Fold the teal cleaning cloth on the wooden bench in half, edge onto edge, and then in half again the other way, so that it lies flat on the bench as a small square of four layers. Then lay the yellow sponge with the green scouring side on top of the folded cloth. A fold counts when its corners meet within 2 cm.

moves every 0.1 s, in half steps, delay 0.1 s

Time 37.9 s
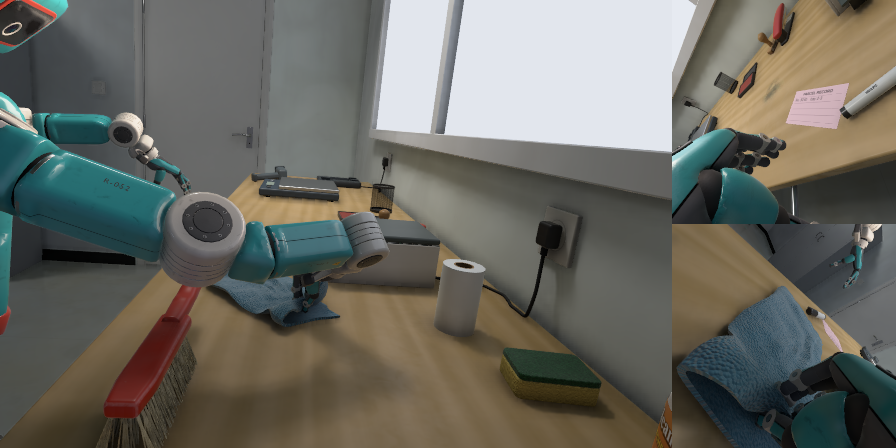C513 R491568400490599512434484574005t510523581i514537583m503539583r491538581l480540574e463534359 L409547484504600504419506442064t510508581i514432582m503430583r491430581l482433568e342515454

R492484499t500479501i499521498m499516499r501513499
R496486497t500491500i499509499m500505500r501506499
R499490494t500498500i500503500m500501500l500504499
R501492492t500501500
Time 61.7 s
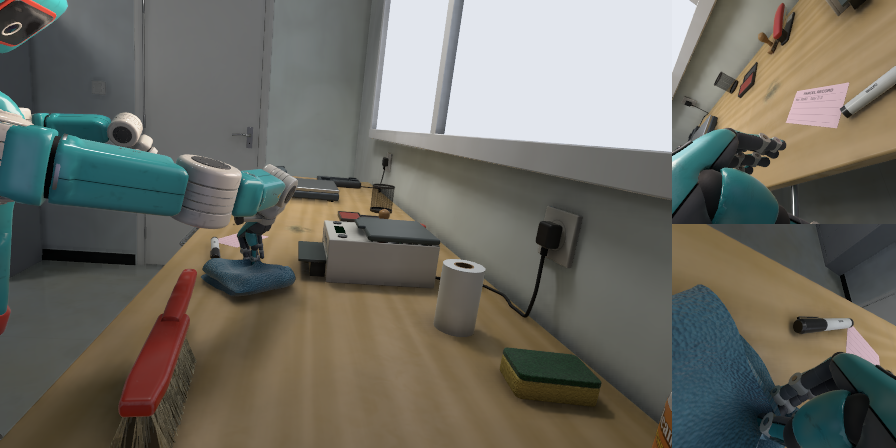C513 R463567440513598487432518571000t509521583i513531582m503530582r491530581l482531572e457524383 L409547484504600504419506442064t510508581i514432582m503430583r491430581l482433568e342515454

hold
Rt509540464i496476482m501489492
hold
Rt508539465
hold
R497494495
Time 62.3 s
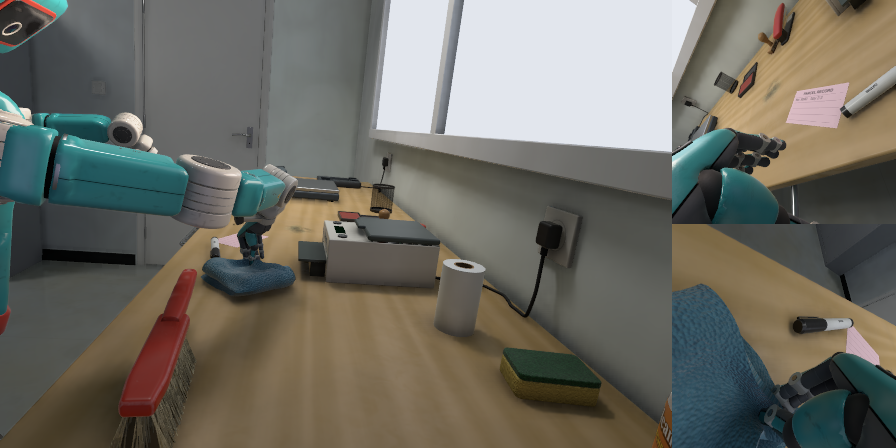C513 R463567440513598487432518571000t510524582i514532583m503529582r491530581l482530572e457524383 L409547484504600503419506442064t510508581i514432582m503430583r491430581l482433568e342515454

R496490497
R494488499
R494490501
R493494503
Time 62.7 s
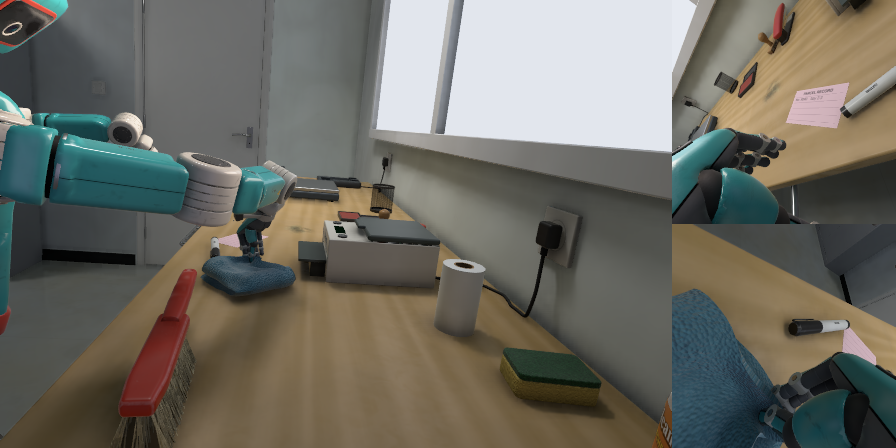C513 R463565440513598487432518571000t510524582i514532583m503529582r491529580l482530572e456524384 L409547484504600503419506442064t510508581i514432582m503430583r491430581l482433568e342515454

R494498501
R494498499
hold
hold
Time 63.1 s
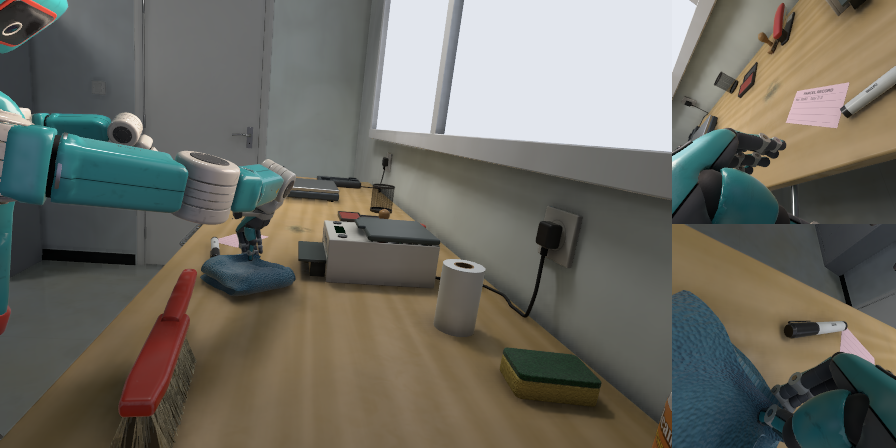C513 R462565442513598487432518571000t510524582i514532583m503529582r491529580l482530572e456523385 L409547484504600503419506442064t510508581i514432582m503430583r491430581l482433568e342515454

Rt508539466
R497500495t507536471i497479486m501493494r500502500l499502501
R494500497t502520490i499495497m500506500r499510501l497510502
R492498499t500492500i500517501m500519502r500520501l498520501
R492498499t500484500i500522500m500521501r501520500l500520500
R492496499t501480501i499519499m500519500r501511499
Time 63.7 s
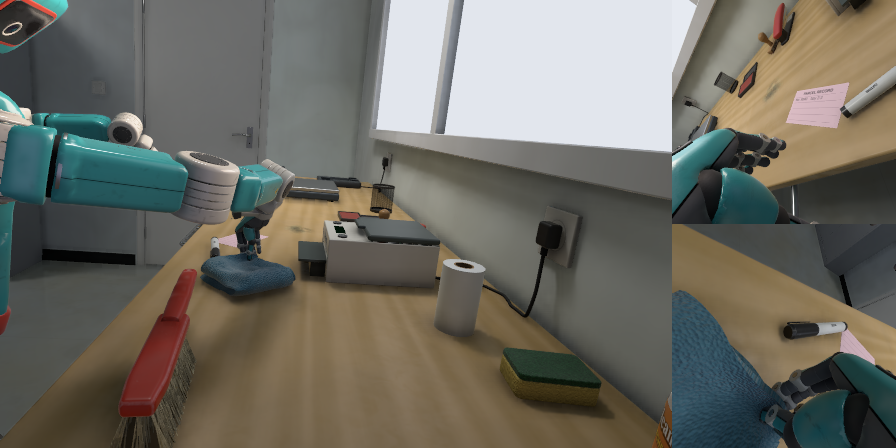C513 R462565442513598487432518571001t509526581i514537583m503537583r490539581l480539574e455523385 L409547484504600504419506442064t510508581i514432582m503430583r491430581l482433568e342515454

R492496500t500487501i500509499m500509500r501507499l501506499
R492498500t500496500i500501500m500503500l501503499
R494498499l501502499
R494498499498500498500i500499500m500499500
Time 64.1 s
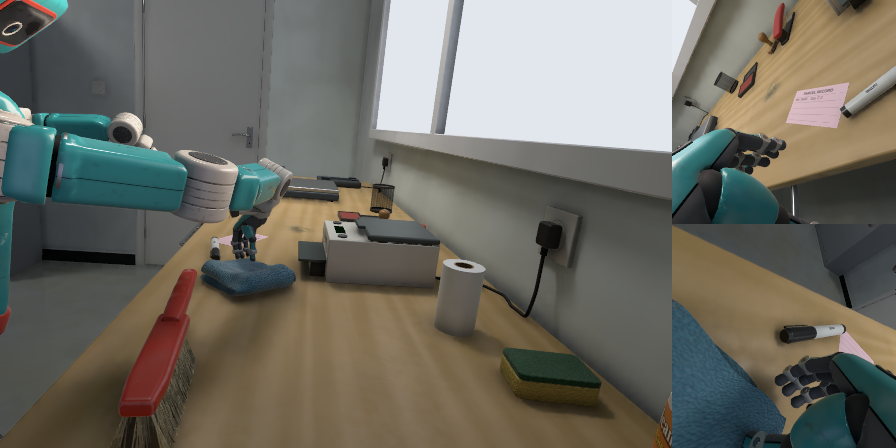C513 R460565443513598487432518571036t510508582i514554583m503554583r492552581l481553573e455523386 L409547484504600503419506442064t510508581i514432582m503430583r491430581l482433568e342515454

R492498499497500495500
R492500499495500495500
R492502499493500495500
R494506499493500493500
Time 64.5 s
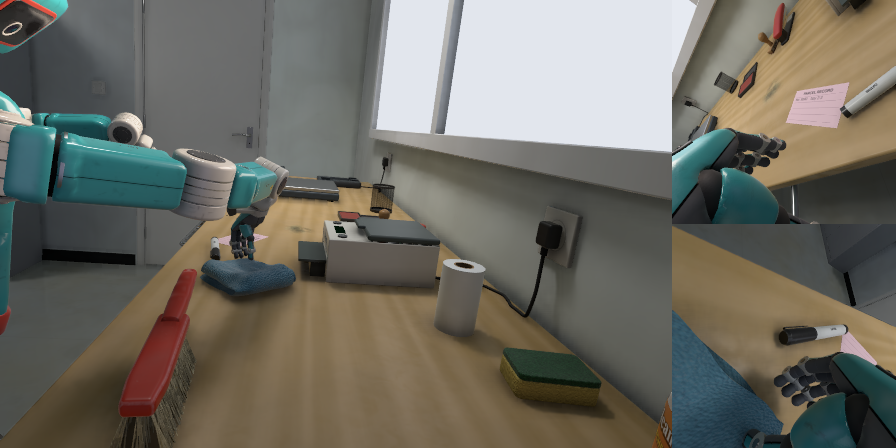C513 R460565444515598484432522570034t510509582i514553583m503553583r492553580l482554572e453523388 L409547484504600504419506442064t510508581i514432582m503430583r491430581l482433568e342515454

R494508497492500490500
R497510495490500490500
R497510493492500490500
R497508493495500493500
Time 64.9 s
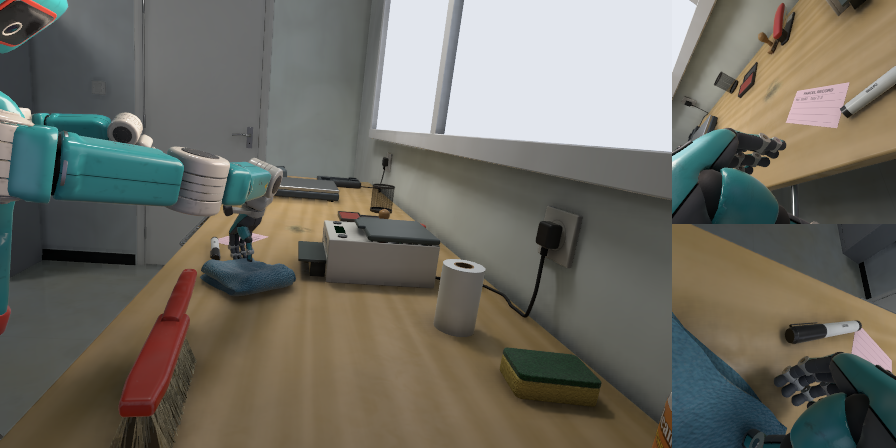C513 R459567445521595478434531568034t510509582i514553583m503553583r492553580l482554572e450523391 L409547484504600503419506442064t510508581i514432582m503430583r491430581l482433568e342515454

R497506493499500494500
hold
R498500491
hold
